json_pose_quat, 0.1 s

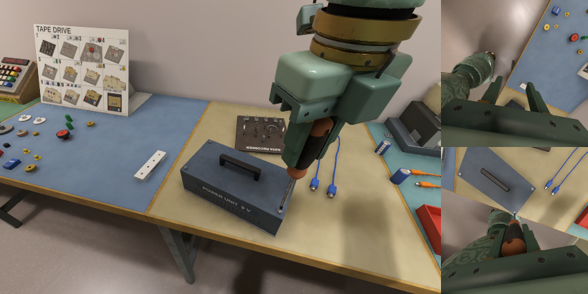R 379 -110 1082, 0 1 -100, 33 -94 -1, 33. L 439 361 1124, 0 0 -100, 100 0 0, 50. Base. Head 0 43. Camera 203 0 1256, 73 0 -68, 0 -100 0
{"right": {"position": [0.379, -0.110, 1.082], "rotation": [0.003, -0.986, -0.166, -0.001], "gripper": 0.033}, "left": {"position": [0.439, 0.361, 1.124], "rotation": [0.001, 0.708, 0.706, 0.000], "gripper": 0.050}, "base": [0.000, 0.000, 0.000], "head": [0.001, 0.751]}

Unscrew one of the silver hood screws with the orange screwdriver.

{"right": {"position": [0.380, -0.110, 1.082], "rotation": [0.003, -0.997, 0.077, 0.001], "gripper": 0.000}}
